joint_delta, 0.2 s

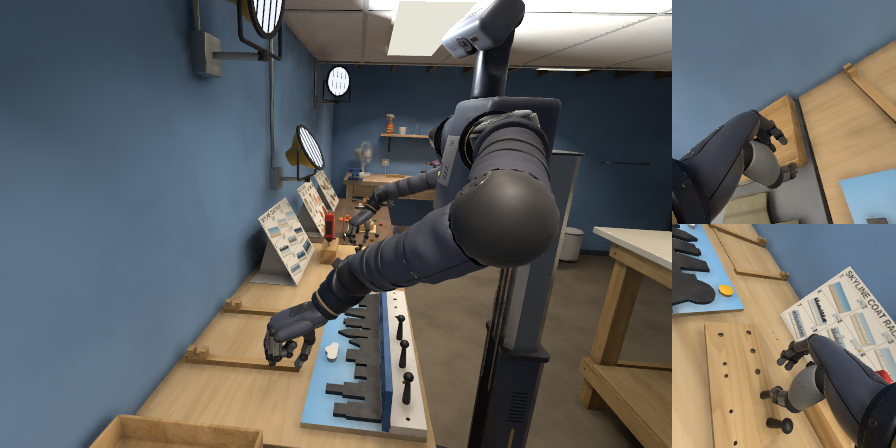R joints -40 60 23 83 107 -50 -72, 328 -555 140, 0 0 -100, 84 55 1, 35, tips 15 22 124, 24 72 126, 6 72 125, -10 40 66, -22 39 59. L joints 66 72 -111 123 5 -57 101, 443 317 183, 11 2 -99, -98 -18 -11, 19, tips 15 -23 124, 16 -70 125, 6 -43 74, -10 -40 66, -22 -39 60. Torso joints 928. Base. Camera 310 877 614, 8 -96 -27, -100 -9 4

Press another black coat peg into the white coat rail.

R530506483456506506502501t500499500i500501500m500500500r500500500l500500499 L499500500499499501501501t500501500i500500500m500500500r500500500l500500500 B500500500
